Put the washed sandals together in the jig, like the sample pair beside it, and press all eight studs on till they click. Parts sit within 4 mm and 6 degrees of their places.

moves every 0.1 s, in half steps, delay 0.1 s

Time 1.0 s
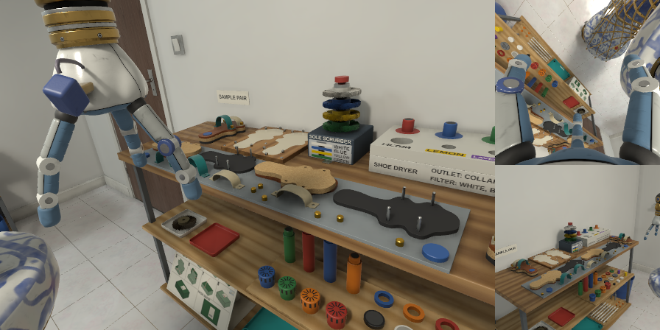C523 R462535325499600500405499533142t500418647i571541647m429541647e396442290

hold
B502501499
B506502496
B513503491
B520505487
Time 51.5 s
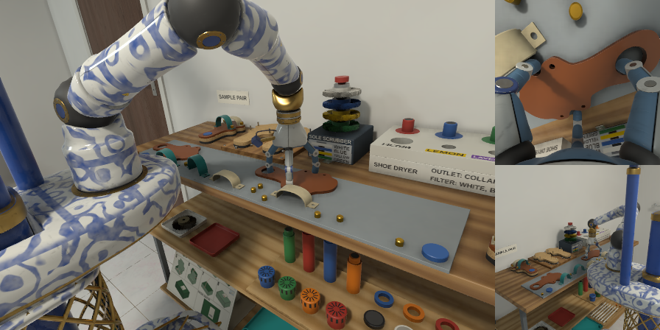C523 R521588427500600499520501598120t500432646i559534646m441534646e487490362

Ri498499501m505497501
Rt500501501i494497502
Rt500506501i488493502m512494502
Rt500511502i481489502m518490502
Rt500513501i480489501m519489501
hold
Rt500512501
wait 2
R500490500
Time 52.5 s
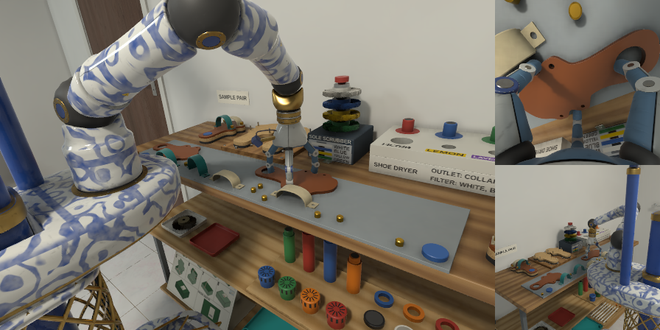C523 R521588427500600499520501598117t500433647i558533646m442533646e487490362

R498474501e494492496
R495454504500498500500
R492438507500494500500
R479426520500484500500
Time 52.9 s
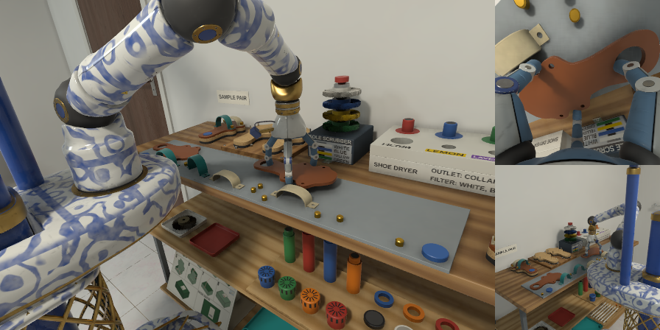C523 R520578427500600499518501598117t500433647i558533646m442532646e485486361

R464422531500472500500
R448438545500460500500
R437462557500452500500
R435482564501448502500
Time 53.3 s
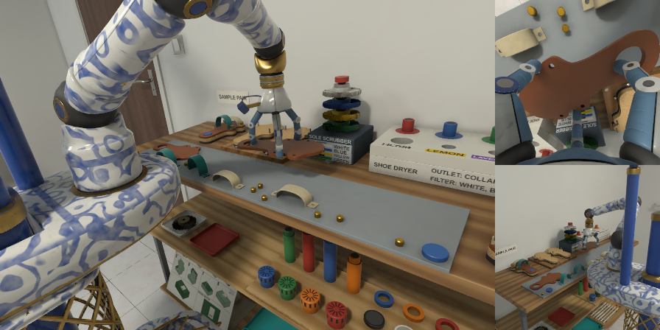C523 R509565437500600499489501599117t500433647i558533646m442532646e482479364

R441494567501446502500e524510538
R457498572501446502500e531520548
R475500576500446500500e535522558
R498500579500444500500
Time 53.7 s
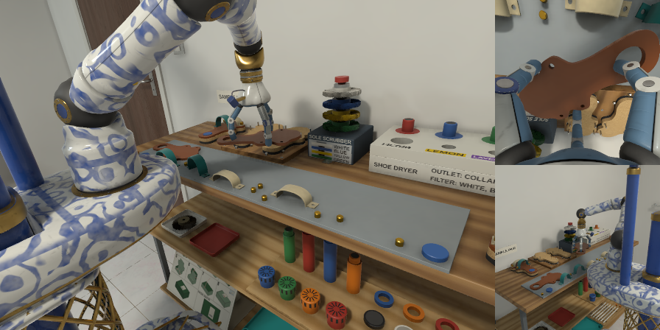C523 R500564453500600499450500586117t500433647i558533646m442532646e488482375

R517500581501446502500
R537500584503448501500
R552500584502450499500
R561500579501454497500
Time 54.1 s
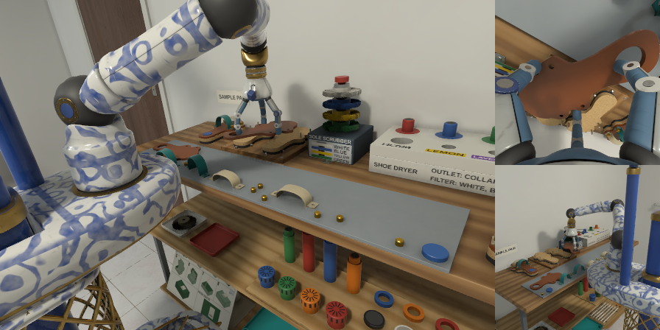C523 R507564471498600499419499559117t500433647i558533646m442532646e495490392

R566500575501458497500
R566506570501460497500i482489501m519491501
R563514567501464497500e500526580
R554524558501470497500e496524573
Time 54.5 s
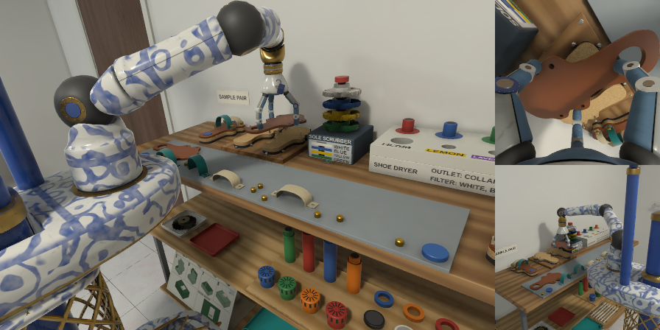C523 R519566485498600499406498534117t500433647i558532646m442533647e497496406

R543532545501476497500e496530556
R528534526501484497500e497522535
R514528510e497504516
R507514502e497494503
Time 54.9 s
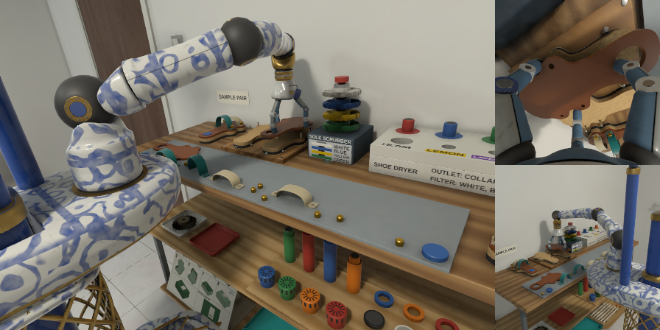C523 R527573494498600499402498518117t500433647i558532646m443533647e496502420

hold
R500500500502500499500
hold
hold
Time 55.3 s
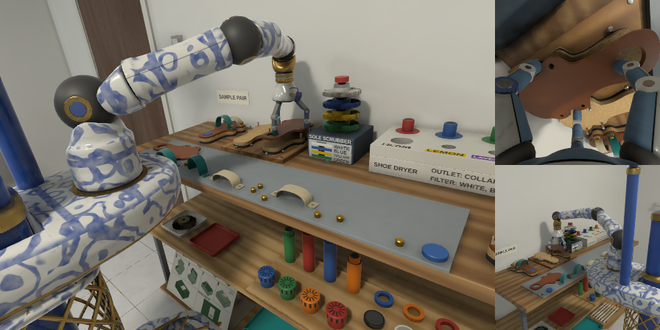C523 R527574494499600499402499518117t500433647i558532646m443533647e496501420

R500504500501500497500
R497510499
R499516498
R500520500
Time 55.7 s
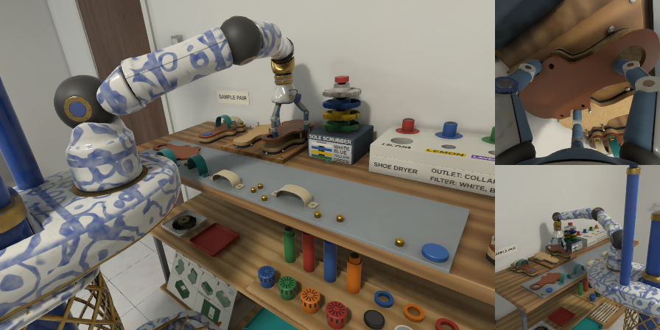C523 R527576494500600500402500518117t500433647i558532646m443533647e496502419

R500522500
R500520500
Ri481490501m517490501
R500502500
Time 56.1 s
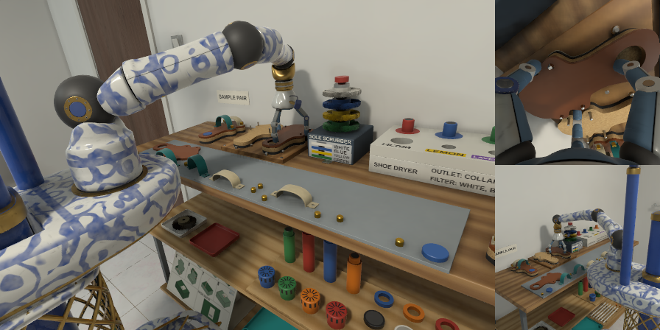C523 R527580494500600500402500518117t500433647i558532646m443533647e497504420

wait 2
Rt500506501i491495501m509495501
Rt500499500i500499500m501500500
Ri501500500m499501500
Rt500499500i501501500m499501500
Rt500498500i501501500m498501500
Rt500497500i502502500m498501500
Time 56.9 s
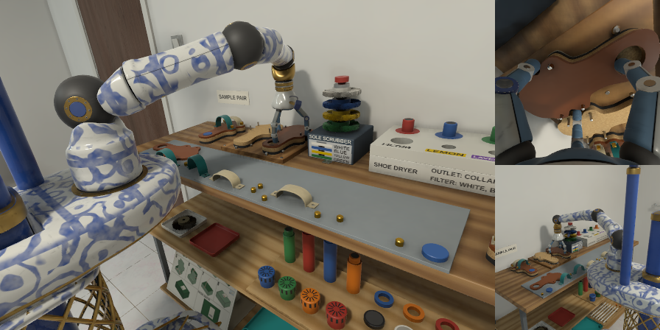C523 R527580494500600500402500518123t500429647i560533646m440534646e497504420

Rt500496500i504503500m496503500
hold
Rt500499500i502502500
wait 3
R497486499500502500500
R492472496500504500500
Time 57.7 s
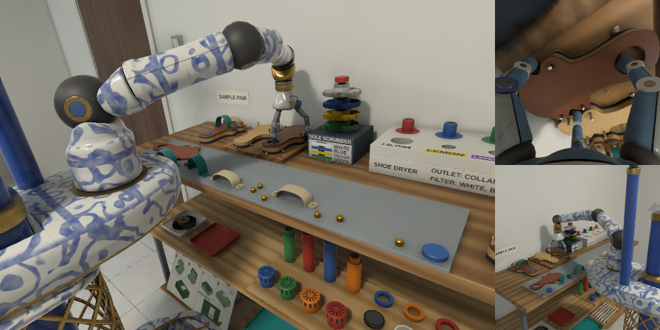C523 R527580494500600500402500518131t500426647i564537646m437536646e497503419

R473466482500512500500
R451468468500524500500
R429476454500534500500
R416486446501540502500
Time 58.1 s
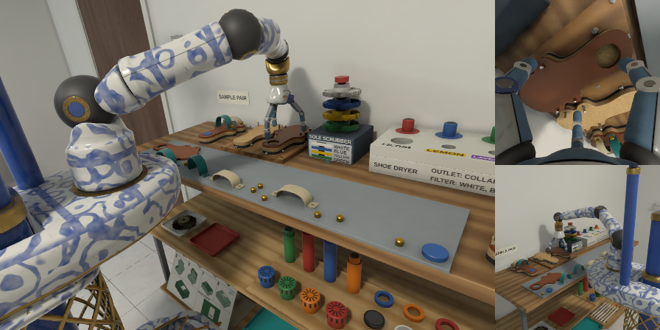C523 R521574490500600500404500528131t500426647i564537646m437536646e496497414

R409494445501542502500
R406498448499544503500
R403500457499546504500
R400500469499546504500
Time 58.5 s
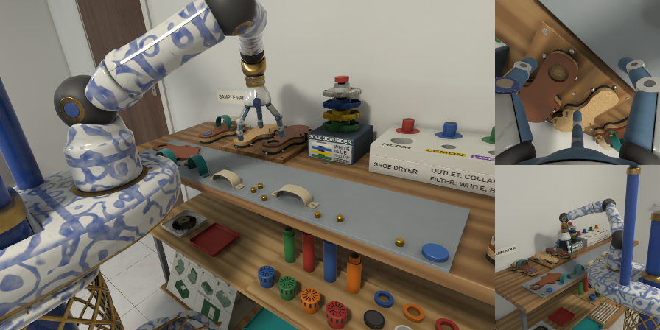C523 R499572477501600500420501560131t500426647i564537646m437536646e492482399

R396500481499548503500
R392500495499548503500
R394500511501546502500
R396498525501544502500
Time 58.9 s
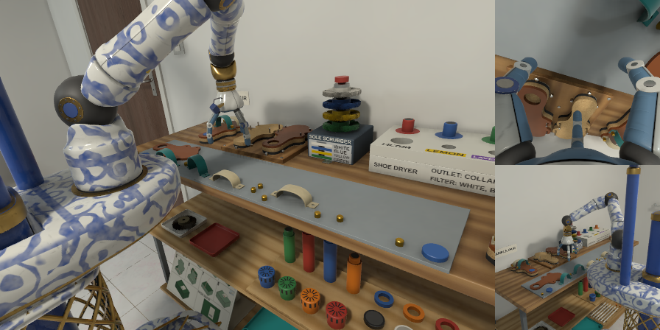C523 R476572474502600500447501585131t500426647i564537646m437536646e485472403

R399498539499542504500
R402500548499540504500
R409500556501536502500
R413500561501534502500
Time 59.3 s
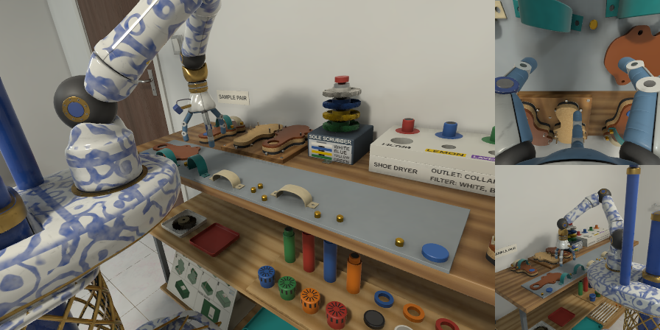C523 R455572483501600499476501597131t500426647i564537646m437536646e478468420

R414500563501534502500
R416500563501532502500
R421508559501530502500e468520574
R429518552500528500500e518580572
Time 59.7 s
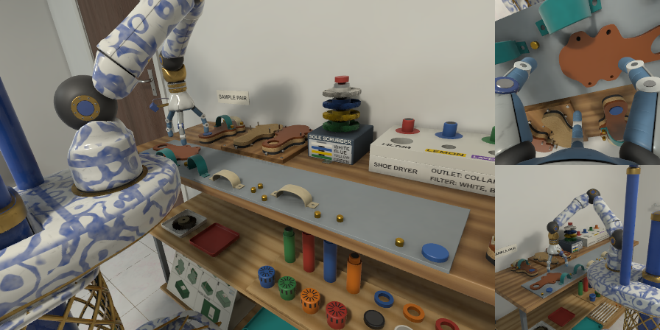C523 R436572497501600499501501600131t500426647i564537646m437536646e470470438

R444526540500520500500e562646563
R465530529501514502500e571690547
R482522517503510501500e550674527
Re520594510
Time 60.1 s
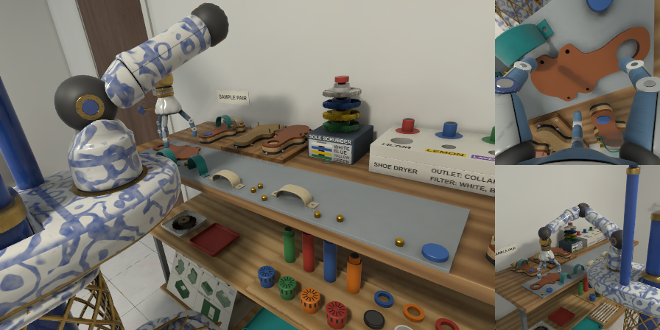C523 R425578505500600498516502599131t500426647i564537646m437536646e482505449

R500502500502502499500
hold
hold
R500486500e499480496
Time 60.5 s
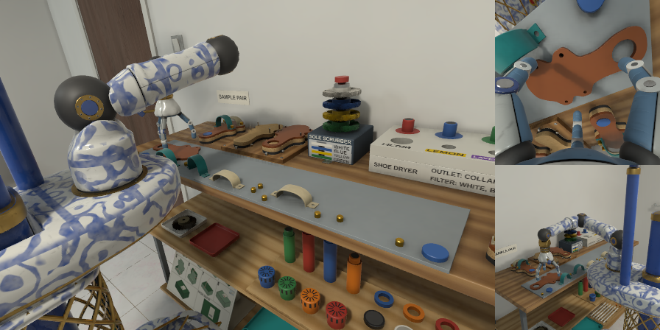C523 R425579505501600499517501598131t500426647i564537646m437536646e483509449

R499470498e494454494
R500452494e487428487
R498438488e484412478
R498426475e486414467
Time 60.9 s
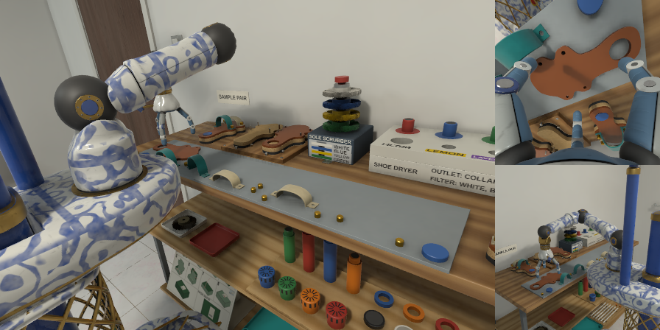C523 R425571505501600499517501599131t500426647i564537646m437536646e480494446

R498420463
R498422450
R495430442
R496442444e508472457
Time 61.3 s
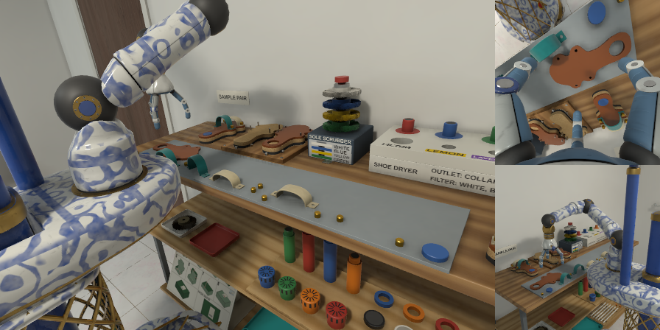C523 R424554496501600500517500598131t500426647i564537646m437536646e480481436

R498452452
R499466466
R499478477
R501490489
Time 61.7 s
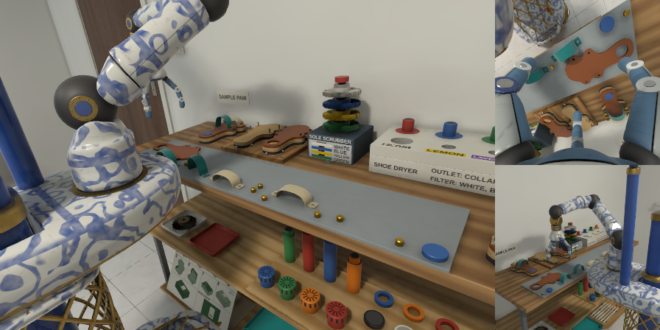C523 R424544486501600500517500599131t500426647i564537646m437536646e481477429

hold
R500500500
hold
hold
R502496499
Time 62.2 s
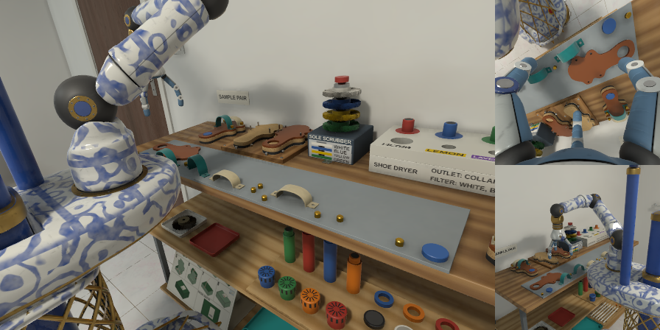C523 R424544485501600499517501598131t500426647i564537646m437536646e481477429

R504486499503500501500
R510474499507502502500e499482473
R516462497511504501500e496470457
R517452494513504502500e492464446
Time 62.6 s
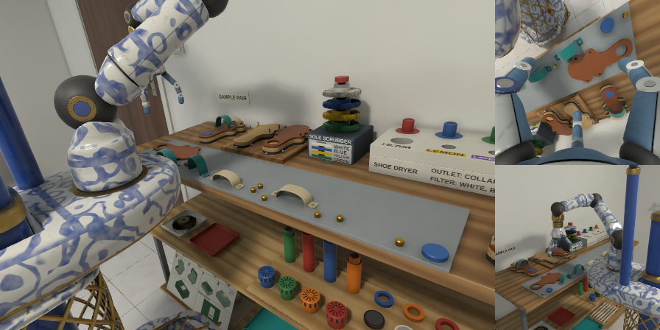C523 R426539485500600503518497598131t500426647i564537646m437536646e481473423

R516442492515502501500e485456433
R517434488517502500500e476450424
R514430485516504499500e466444419
R509432484518502496500e452442417
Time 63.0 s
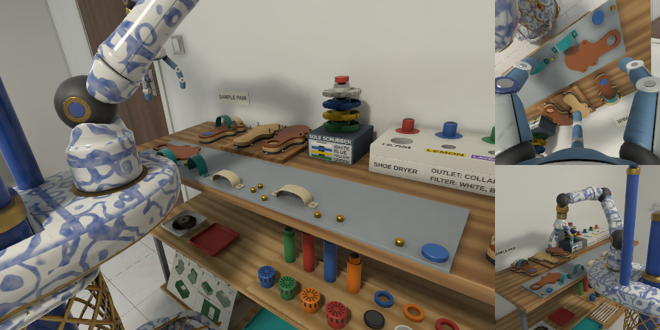C523 R429526484499599515521486597131t500426647i564537646m437536646e476462406

R502438482516500492500e436440418
R494444483513500489500e421440424
R485456488511500488500e406442437
R479474494508498487500e396448451
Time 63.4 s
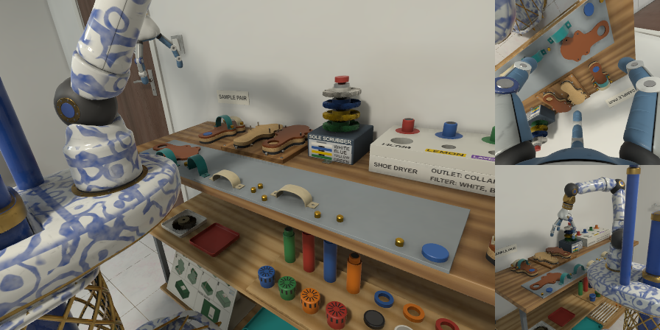C523 R429513480506596526520473594131t500426647i564537646m437536646e459449390

R475492500504496486500e392454469
R475510507498496488500e391460491
R477528514492496490500e393466514
R481546519489498493500e401474532
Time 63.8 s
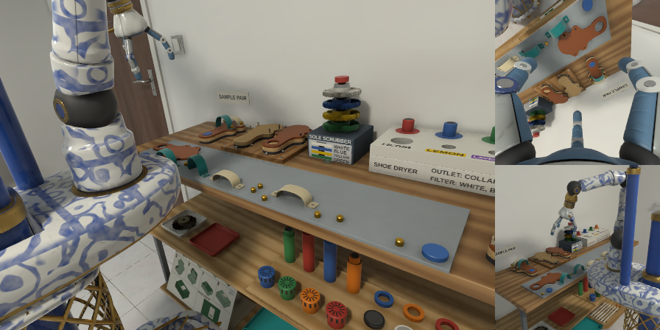C523 R424512481515595528515470594131t500426647i564537646m437536646e435440387

R486562522486498496500e415484548
R492572520485498501500e430490560
R498578518484500503500e447496567
R501582516484502508500
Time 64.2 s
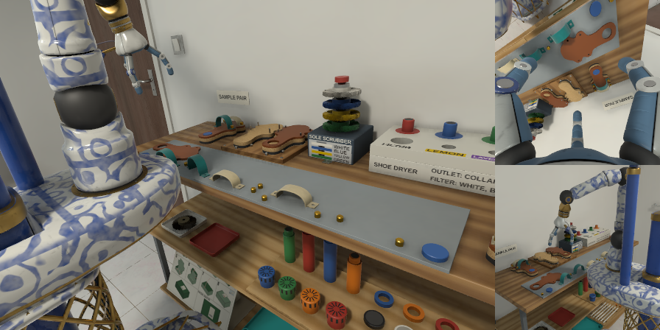C523 R421527485516597517513481597131t500426647i564537646m437536646e419438401

R505582513484502510500
R507576508487502511500e490510565
R505568502489504512500e505512558
R504560501491506511500e509510550
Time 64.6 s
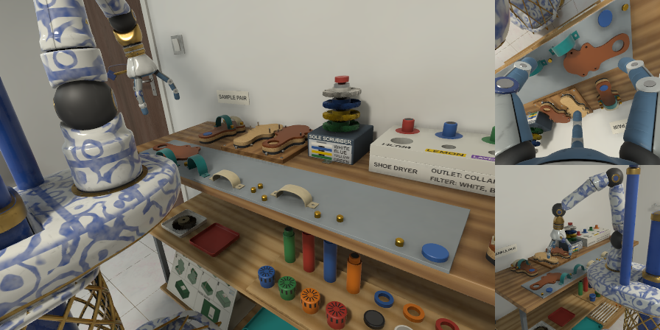C523 R422545487510599505516493599131t500426647i564537646m437536646e416440416

R504550501493504511500e510510541
R502538499495502510500e511510532
R502526499496502508500e509506520
R502514499
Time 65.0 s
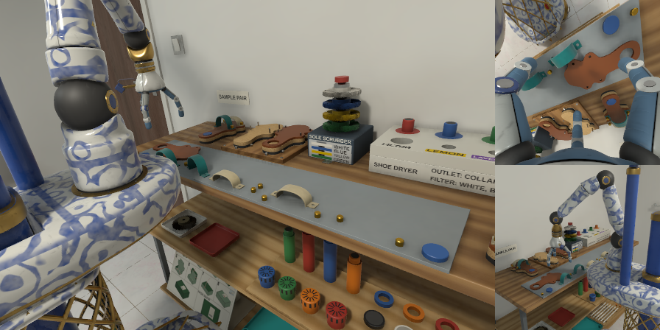C523 R422555487502600500519500598131t500426647i564537646m437536646e418442424

hold
hold
hold
hold
R502508512
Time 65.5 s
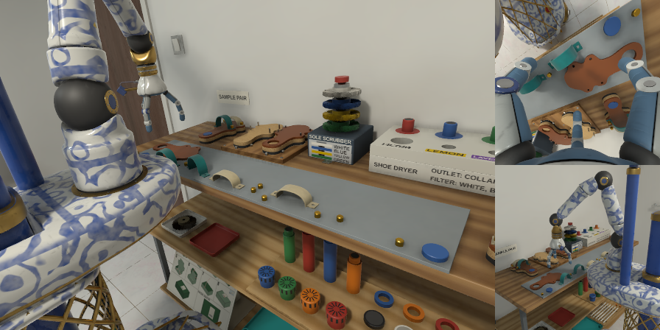C523 R422556487501600499519500598131t500426647i564537646m437536646e418442424

R502520525
R502534542
R502544556501502502500
R505558564
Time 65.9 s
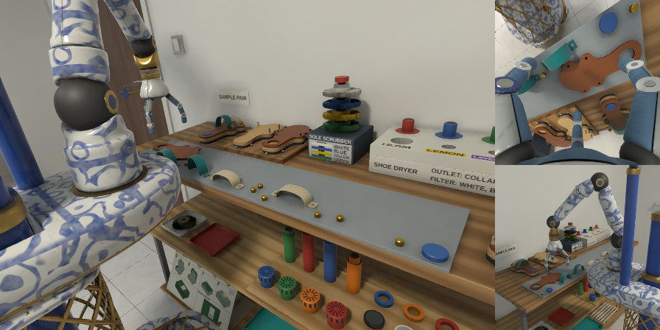C523 R422562494501600499519501598131t500426647i564537646m437536646e419447435

R504568562
R504572547
R503568527
R500552513
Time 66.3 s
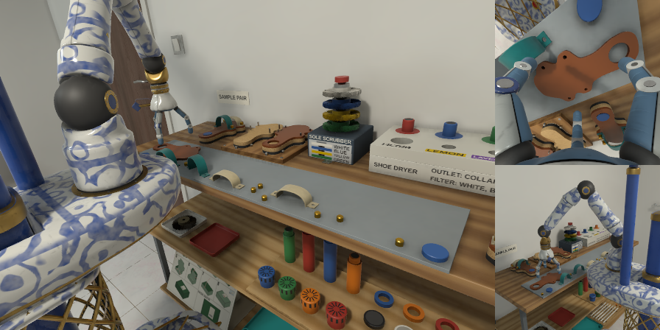C523 R423577506501600498520501598131t500426647i564537646m437536646e420457451

R499534504
R501516502
R500504500501500502500
R500500500
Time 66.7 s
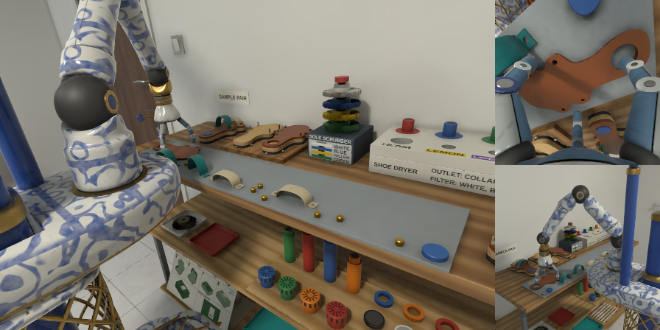C523 R423583507501600499520501598131t500426647i564537646m437536646e420459454

hold
R500502500
R500510500
R502518499
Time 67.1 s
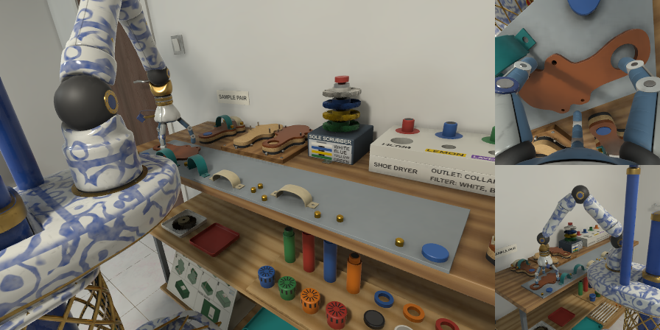C523 R423584507500600499520501598131t500426647i564537646m437536646e421460454

R502520499
R500518500
hold
R500504500
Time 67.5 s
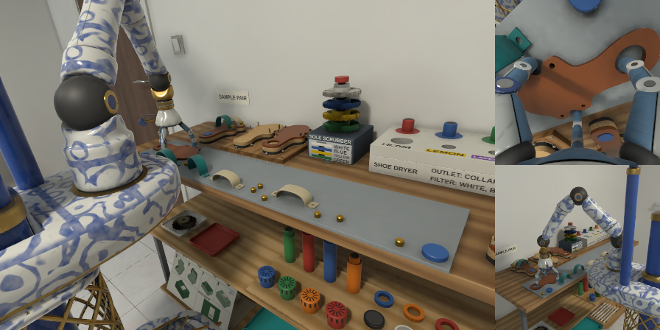C523 R423587507500600499520501598131t500426647i564537646m436536646e421462456

hold
Ri499500501
Rt500504500i496498501m504499501
Rt500506500i495497501m506498501
Rt500510500i490495500
Rt500507500i495497500m505497500
Rt500502500i495497500m505497500
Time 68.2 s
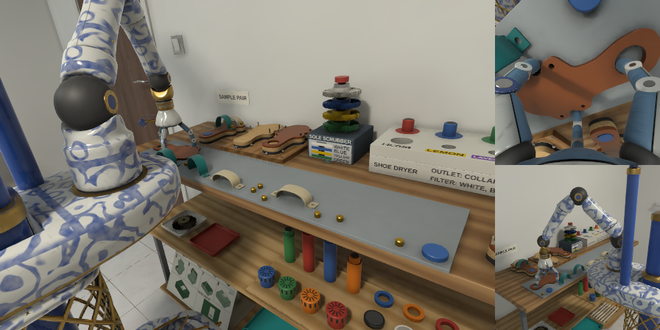C523 R424587507500600499520501598122t500432646i559534646m438536646e421462456

Rt500496500i500500501m505497500
Rm506497501
Rt500501501i494497501m506497502
Rt500509501i487493501m512493502
Rt500514502i480489501m519489502
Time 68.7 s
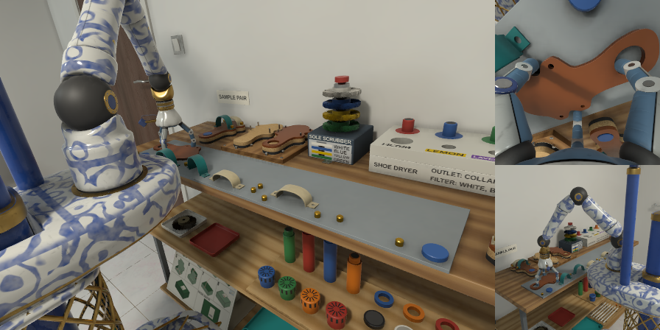C523 R424587507500600500520500598122t500430647i559533646m440534646e421461456

Rt500514502i481490501m520489502
hold
Ri482490501
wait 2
R501492497
R508478493500496500500
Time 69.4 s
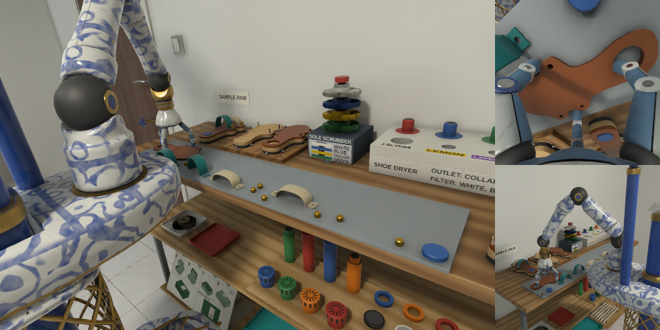C523 R424587507500600499520501598117t500432647i557532646m442533647e421461456

R529470480500486500500
R550472462500478500500
R569478449500470500500
R580482443500462500500
